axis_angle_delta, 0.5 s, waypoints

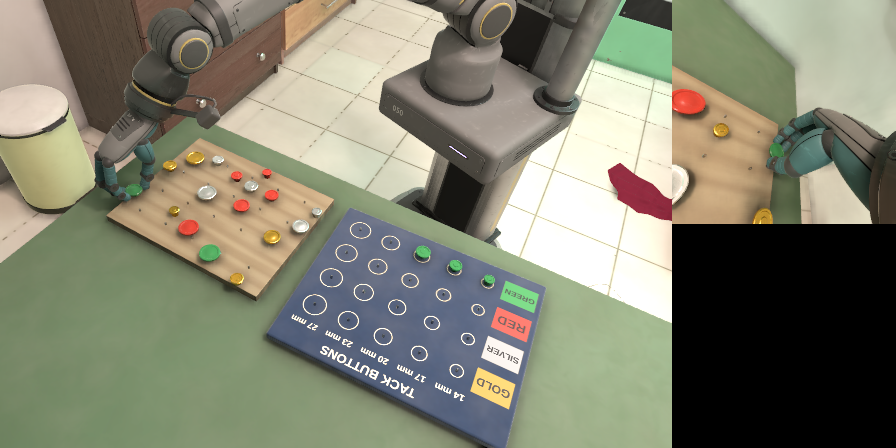R 711 -75 25, 3 0 -100, 100 -5 3, 17, tips 13 24 105, 20 54 105, 6 53 106. Base. Camera 863 470 553, -48 -45 -75, -74 66 7

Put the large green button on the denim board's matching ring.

position: -0.5 0.6 2.2; rotation: -0.01 0.02 1.00 1.7; gripper: 0.3; thumb: 0.0 0.6 -0.1; index: 0.0 -0.2 0.0; middle: 0.0 -0.3 -0.1
base: 0.0 0.0 0.0
